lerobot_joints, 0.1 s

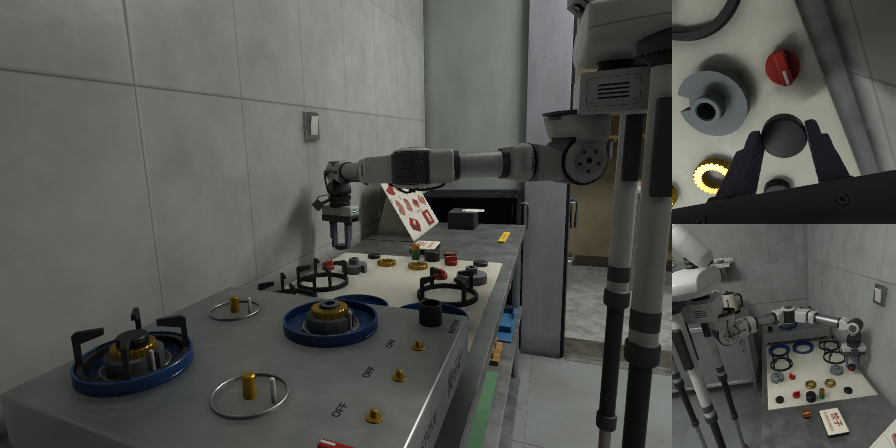R joints -30 90 93 73 89 86 -120, 859 -72 77, 1 0 -100, 97 -23 1, 41. Torso joints 687. Base. Camera 306 1103 372, 43 -89 -18, -90 -43 -5
{"j1.pos": -29.9, "j2.pos": 90.4, "j3.pos": 93.3, "j4.pos": 73.2, "j5.pos": 89.1, "j6.pos": 86.2, "j7.pos": -119.9, "grip.pos": 37, "t1.pos": 687.5, "forward.pos": 0.0, "left.pos": 0.0, "turn_left.pos": 0.0}

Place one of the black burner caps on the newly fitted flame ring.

{"j1.pos": -38.0, "j2.pos": 91.6, "j3.pos": 91.1, "j4.pos": 81.5, "j5.pos": 88.6, "j6.pos": 88.7, "j7.pos": -116.7, "grip.pos": 28, "t1.pos": 687.0, "forward.pos": -0.2, "left.pos": 0.0, "turn_left.pos": 0.0}
